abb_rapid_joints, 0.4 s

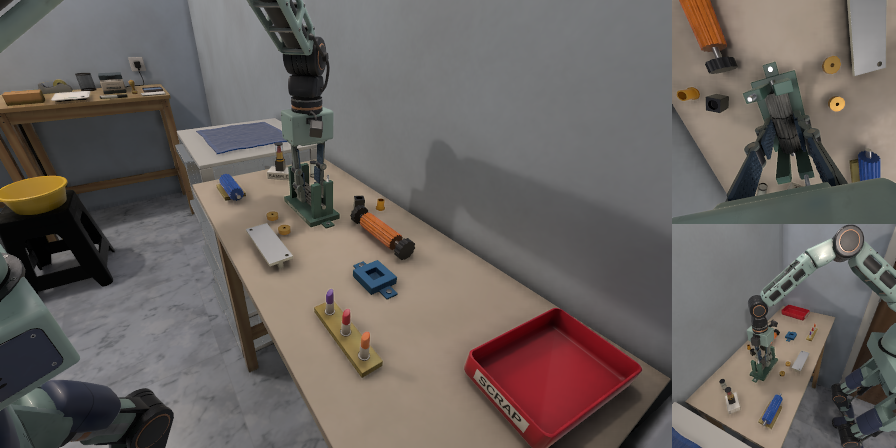R joints 19 49 30 85 -29 53 -48, 598 11 52, 0 0 -100, -93 37 0, 32. Torso joints 370. Base. Camera 94 -440 388, 68 50 -54, 60 -80 1
MoveAbsJ [18.6,49.2,30.3,85.4,-28.5,53.2,-48.2], vmax, fine, tool0;
g_MoveTo 32.1;
Set_torso [369.8];
Set_base [0.0,0.0,0.0];

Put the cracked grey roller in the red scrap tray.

MoveAbsJ [19.6,45.1,31.9,84.3,-26.3,58.0,-49.8], vmax, fine, tool0;
g_MoveTo 22.4;
Set_base [0.1,0.1,0.0];
